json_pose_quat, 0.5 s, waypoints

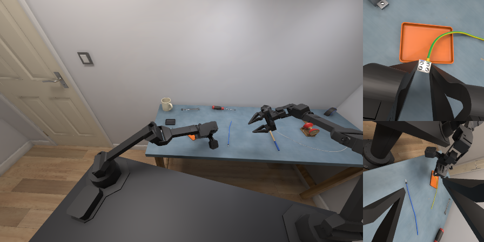R 466 -240 189, -27 77 -58, 4 61 79, 66. L 456 44 45, 37 33 -87, 65 -76 -2, 19. Camera -127 21 712, 71 19 -68, 25 -97 0
{"right": {"position": [0.466, -0.240, 0.189], "rotation": [0.130, 0.043, -0.887, -0.440], "gripper": 0.066}, "left": {"position": [0.456, 0.044, 0.045], "rotation": [0.095, -0.908, -0.332, -0.237], "gripper": 0.019}}

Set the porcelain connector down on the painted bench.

{"right": {"rotation": [0.130, 0.045, -0.888, -0.439], "gripper": 0.065}, "left": {"position": [0.463, 0.054, 0.039], "rotation": [0.082, -0.923, -0.289, -0.242], "gripper": 0.009}}
